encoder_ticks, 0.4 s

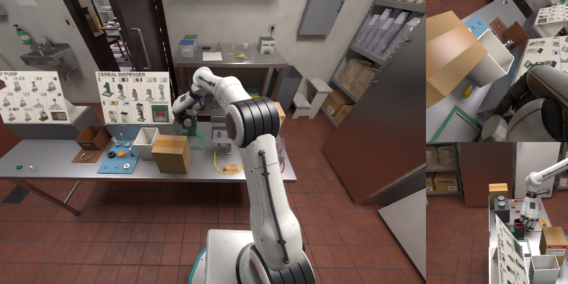R joints -19 38 69 -129 -66 107, 707 328 203, 21 -8 -97, -1 100 -9, 22, tips 22 37 176, 22 96 178, 9 64 90, -15 60 79, -31 59 72. Torso joints 472. Base. Camera 21 160 778, 68 2 -73, 3 -100 0
1828,2478,2836,578,1300,3270,22,22,37,176,22,96,178,9,64,90,-15,60,79,-31,59,72,472,0,0,2048

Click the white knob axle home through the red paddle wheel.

1826,2465,2858,575,1316,3258,7,25,66,168,26,67,169,9,64,90,-15,60,79,-31,59,72,471,0,0,2048
